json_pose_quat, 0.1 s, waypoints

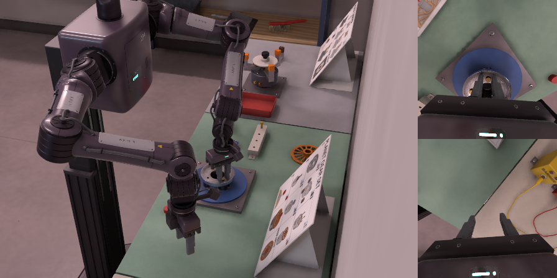R 423 -400 194, 0 0 -100, 71 -71 0, 56. L 397 34 72, 0 0 -100, -69 -72 0, 18. Base. Camera 829 -1370 1289, -26 77 -58, 95 31 -2
{"right": {"position": [0.423, -0.400, 0.194], "rotation": [0.000, 0.924, 0.382, 0.000], "gripper": 0.056}, "left": {"position": [0.397, 0.034, 0.072], "rotation": [0.002, -0.928, 0.372, -0.001], "gripper": 0.018}, "base": [0.000, 0.000, 0.000]}

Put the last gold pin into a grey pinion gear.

{"right": {"position": [0.423, -0.401, 0.194], "rotation": [0.001, 0.924, 0.382, -0.001]}, "left": {"position": [0.397, 0.034, 0.082], "rotation": [-0.001, -0.928, 0.374, 0.001]}}
